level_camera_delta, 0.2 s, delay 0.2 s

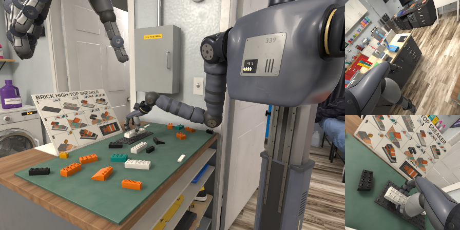R -209 310 1013, -6 100 7, -89 -8 46, 27, tips 15 27 124, 24 69 125, 6 68 125, -10 42 56, -22 42 51. L -126 -26 275, 0 100 0, 84 0 55, 96, tips 15 12 123, 21 -106 124, 4 -106 125, -13 -107 122, -28 -104 102. Base. Camera 371, 0 21 98, 100 -2 0

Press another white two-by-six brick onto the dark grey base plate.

R501516501500501502485t502516495i499492498m499491497r500501500l500500500 L500500500 B500500500
